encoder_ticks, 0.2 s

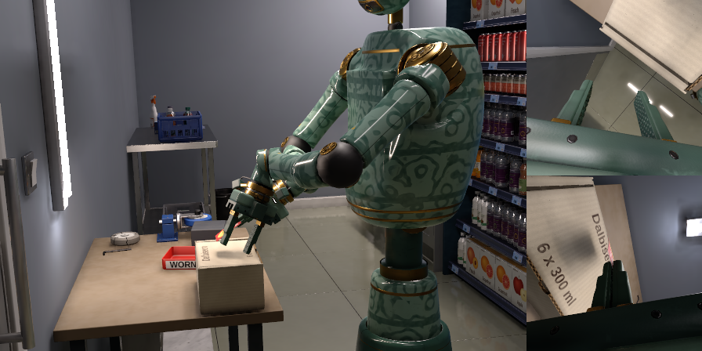R joints 37 26 -86 111 10 -104 33, 429 -75 1003, 86 -3 -51, 51 -3 86, 0. L joints 56 22 -85 99 61 -106 37, 459 80 986, 45 11 -88, -85 -23 -47, 55. Torso joints 499. Base. Camera 651 1542 1417, -17 -97 -18, -98 18 -4
2474,2344,1064,3310,2164,868,2426,0,2682,2295,1079,3171,2743,847,2465,55,499,0,0,2048

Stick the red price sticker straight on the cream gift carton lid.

2477,2343,1056,3287,2151,893,2430,0,2682,2294,1079,3171,2743,848,2465,55,499,0,0,2048
